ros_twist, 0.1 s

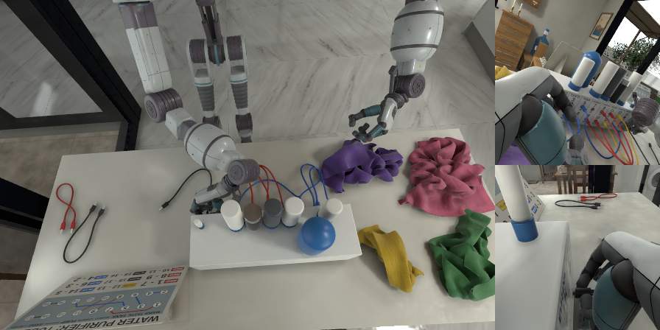R 712 -47 32, 52 -14 -84, -25 -97 0, 0, tips 14 49 131, 27 74 135, 9 56 78. L 475 479 189, 8 -90 -43, -98 -1 -18, 11, tips 24 -36 133, 26 -81 135, 9 -55 93. Base. Camera 952 131 970, -43 -2 -90, 6 100 -5

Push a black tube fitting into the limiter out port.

right_twist: {linear: {x: 0.004, y: -0.007, z: 0.001}, angular: {x: -0.02, y: 0.00, z: -0.10}}
right_gripper: {position: 0.000}
right_thumb: {thumb_x: 0.000, thumb_y: 0.000, thumb_z: 0.000}
right_index: {index_x: 0.000, index_y: 0.000, index_z: 0.000}
right_middle: {middle_x: 0.000, middle_y: 0.000, middle_z: 0.000}
left_twist: {linear: {x: 0.000, y: 0.000, z: 0.000}, angular: {x: 0.00, y: 0.00, z: 0.00}}
left_gripper: {position: 0.011}
left_thumb: {thumb_x: 0.000, thumb_y: 0.000, thumb_z: 0.000}
left_index: {index_x: 0.000, index_y: 0.000, index_z: 0.000}
left_middle: {middle_x: 0.000, middle_y: 0.000, middle_z: 0.000}
cmd_vel: {linear: {x: 0.000, y: 0.000}, angular: {z: 0.00}}
